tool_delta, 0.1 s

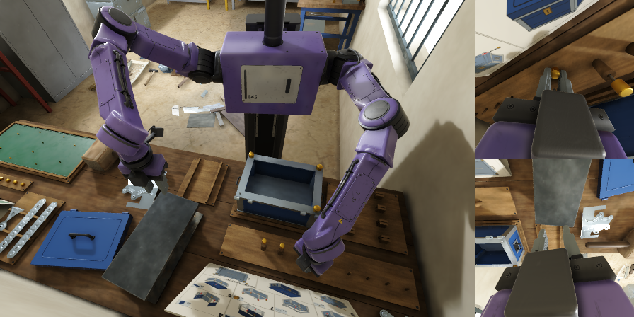R -245 522 321, 0 100 0, -99 0 10, 33. L 176 749 174, 0 100 0, -57 0 82, 18. Base. Camera 765, -3 78 62, 100 4 0

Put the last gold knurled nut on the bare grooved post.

R500500500 L500501478500500498482 B500500500
